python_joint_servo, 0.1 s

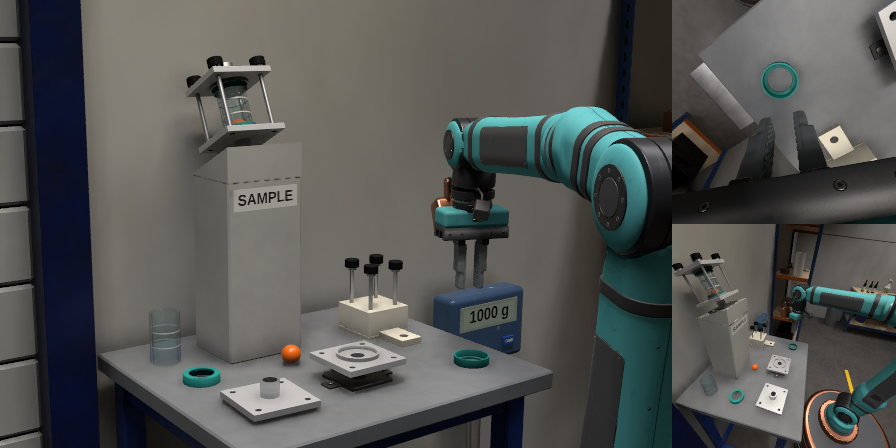R joints 3 -13 109 0 84 -3, 522 -20 137, 0 1 -100, 0 100 1, 20. Camera -888 584 529, 95 -25 -19, -26 -97 1
arm.servo_j([0.046, -0.229, 1.895, 0.005, 1.471, -0.047])
arm.gripper.move(0.020)

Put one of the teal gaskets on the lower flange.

arm.servo_j([0.102, -0.236, 2.020, 0.000, 1.350, -0.103])
